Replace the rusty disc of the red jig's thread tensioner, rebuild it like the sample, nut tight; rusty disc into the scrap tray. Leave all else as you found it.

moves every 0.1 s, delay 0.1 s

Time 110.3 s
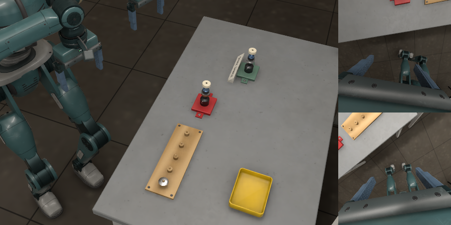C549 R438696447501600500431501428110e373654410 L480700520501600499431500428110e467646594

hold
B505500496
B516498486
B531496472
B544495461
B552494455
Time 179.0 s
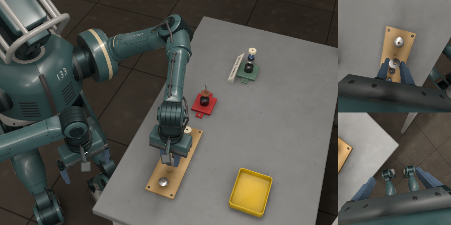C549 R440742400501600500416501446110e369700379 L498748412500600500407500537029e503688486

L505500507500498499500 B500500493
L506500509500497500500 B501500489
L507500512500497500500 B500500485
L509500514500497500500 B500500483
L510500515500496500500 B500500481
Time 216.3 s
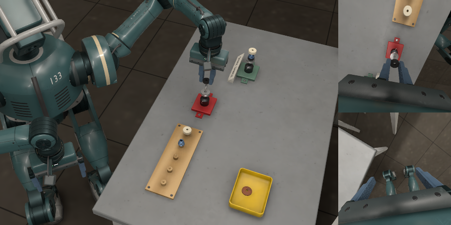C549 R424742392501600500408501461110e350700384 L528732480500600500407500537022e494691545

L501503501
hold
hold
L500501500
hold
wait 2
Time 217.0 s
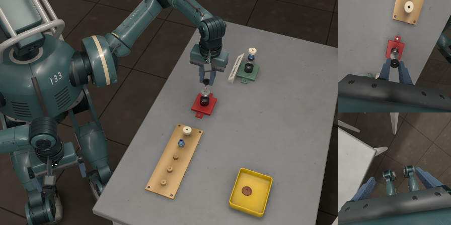C549 R424742392501600500408501461110e350700384 L529733481500600500407500537022e493691546

L500501500
L500503500
L500505500
L500505500
L500505500
L500507500
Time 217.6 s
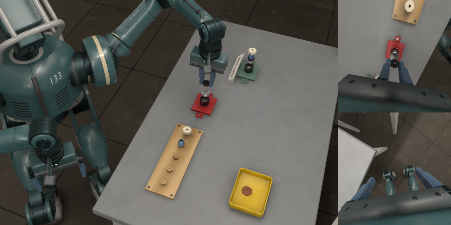C549 R424742392501600500408501461110e350700384 L529735481500600500407500537022e493692546

L500508500
L500509500
L500511500
L500511500
L500510500
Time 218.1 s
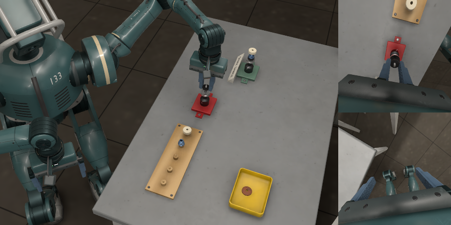C549 R424742392501600500408501461110e350700384 L529741481500600500407500537022e494693547

L500508500
L500505500
L500502500
hold
hold
L500500500500500500514
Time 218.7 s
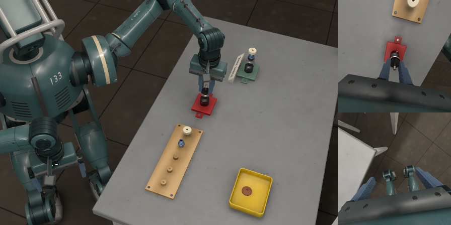C549 R424742392501600500408501461110e350700384 L529744481501600500407500537022e494694547

hold
hold
hold
hold
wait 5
L500490500
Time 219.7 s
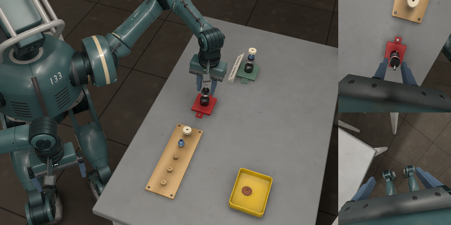C549 R424742392501600500408501461110e350700384 L529744481501600500407500537036e494694547

L500480499
L498476494500500500497
L494478487
L488488474e508491483
L483498461e512490475
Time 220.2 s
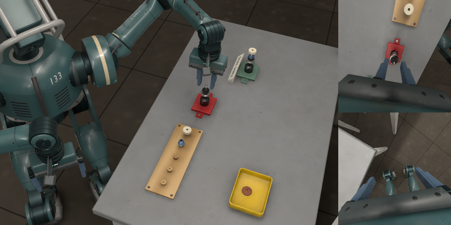C549 R424742392501600500408501461110e350700384 L527734478501600500407501537033e495692544

L480506455e515491470
L478511453e514489467
L478513451e510485463
L478513451e506483460
L480513455e503484460
